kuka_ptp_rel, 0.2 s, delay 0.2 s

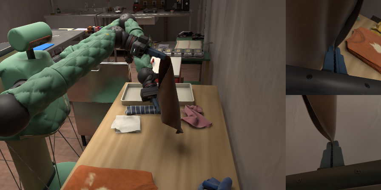R joints 125 54 -95 119 51 -81 -104, 783 -266 458, 92 -17 -35, 18 98 0, 2. L joints 120 14 -118 103 -129 8 69, 767 -276 210, 34 -83 -44, -93 -38 0, 2. Torso joints 505. Base. Camera 799 -1165 746, -10 88 -46, 99 9 -4

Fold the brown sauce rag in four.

R: PTP_REL {A1 0.42, A2 -1.99, A3 0.22, A4 -2.28, A5 3.68, A6 -4.49, A7 2.58}
R: GRIP(0.0)
L: PTP_REL {A1 2.42, A2 -0.92, A3 -1.31, A4 0.98, A5 2.22, A6 2.54, A7 0.07}
L: GRIP(4.3)
